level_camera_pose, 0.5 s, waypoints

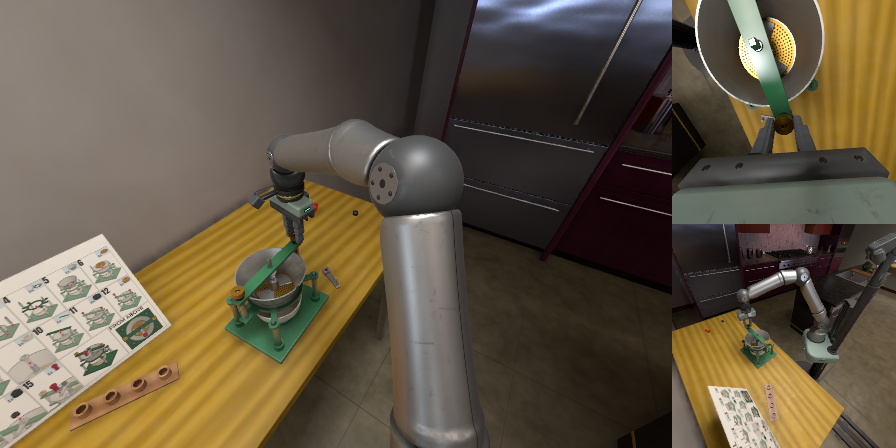R -107 487 567, 0 100 0, -74 0 68, 27. Base. Camera 703, 0 62 78, 100 0 0
R473622392500600500426500568027 B500500500

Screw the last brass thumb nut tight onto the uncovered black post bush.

R473622392500600500526500596016
